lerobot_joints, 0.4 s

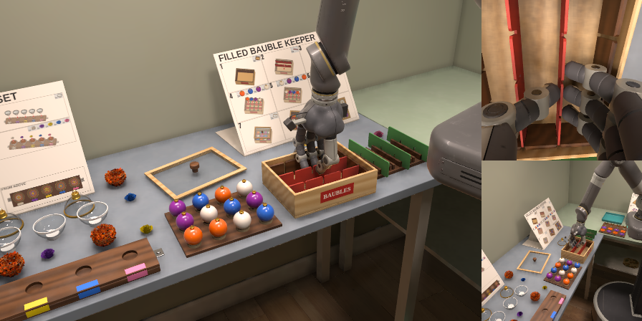R joints -27 38 -20 127 38 16 -18, 496 59 858, 11 -2 -99, 96 -25 11, 2, tips 0 -14 175, 30 11 178, 0 11 178, -30 11 178. Torso joints 821. Base. Camera -213 811 1455, 70 -51 -49, -62 -78 -7
{"j1.pos": -27.2, "j2.pos": 37.7, "j3.pos": -19.8, "j4.pos": 127.3, "j5.pos": 38.2, "j6.pos": 16.3, "j7.pos": -18.4, "grip.pos": 1, "thumb_x.pos": 0.0, "thumb_y.pos": -14.0, "thumb_z.pos": 175.5, "index_x.pos": 30.3, "index_y.pos": 11.3, "index_z.pos": 177.9, "middle_x.pos": 0.0, "middle_y.pos": 11.3, "middle_z.pos": 177.8, "ring_x.pos": -30.3, "ring_y.pos": 11.3, "ring_z.pos": 177.7, "t1.pos": 821.5, "forward.pos": 0.0, "left.pos": 0.0, "turn_left.pos": 0.0}

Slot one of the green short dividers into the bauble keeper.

{"j1.pos": -27.3, "j2.pos": 37.7, "j3.pos": -19.9, "j4.pos": 127.4, "j5.pos": 38.2, "j6.pos": 16.4, "j7.pos": -18.4, "grip.pos": 4, "thumb_x.pos": 0.0, "thumb_y.pos": -15.8, "thumb_z.pos": 175.4, "index_x.pos": 30.3, "index_y.pos": 13.5, "index_z.pos": 177.9, "middle_x.pos": 0.0, "middle_y.pos": 13.9, "middle_z.pos": 177.7, "ring_x.pos": -30.3, "ring_y.pos": 13.5, "ring_z.pos": 177.6, "t1.pos": 821.5, "forward.pos": -0.1, "left.pos": 0.0, "turn_left.pos": 0.0}
